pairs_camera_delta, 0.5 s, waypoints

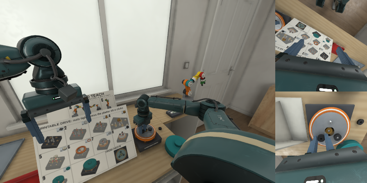R 31 243 628, 0 92 40, 76 -26 59, 24. L -210 105 302, 0 91 40, -74 27 -62, 110. Base. Camera 574, 0 -91 -40

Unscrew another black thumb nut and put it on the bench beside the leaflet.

R: position x=+1 y=-11 z=-6 rotation rx=+0.0 ry=+0.4 rz=+0.3 grip=-6 | L: position x=+0 y=+0 z=+0 | base forward=+0 left=+0 turn_left=+0.0
